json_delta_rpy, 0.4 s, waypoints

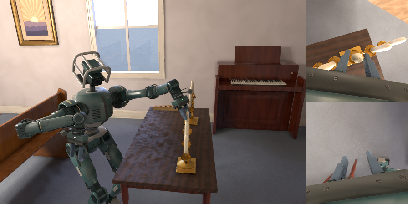R 367 -390 232, 5 -30 -95, -98 -19 1, 47. L 707 170 350, 50 0 -86, 0 -100 0, 35. Base. Camera 1415 -959 930, -61 71 -34, 76 64 -3

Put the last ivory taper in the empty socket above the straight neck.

{"right": {"position": {"x": -0.1, "y": 0.1, "z": 0.1}}, "left": {"position": {"x": -136.3, "y": 34.8, "z": 76.9}, "rotation": {"roll": 0.1, "pitch": 0.2, "yaw": 0.0}}, "base": {"forward": 0.0, "left": -0.1, "turn_left": 0.0}}
